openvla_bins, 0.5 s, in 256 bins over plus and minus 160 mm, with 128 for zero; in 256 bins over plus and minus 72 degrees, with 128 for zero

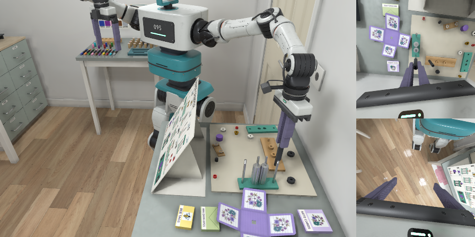R -318 -336 1213, 3 84 54, 76 33 -56, 128. L 333 74 848, 2 84 55, -16 -54 83, 14. Base. Camera 1539, -3 -84 -55

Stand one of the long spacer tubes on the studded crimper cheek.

128 128 128 128 128 128 255 130 169 156 128 128 128 17 128 128 128
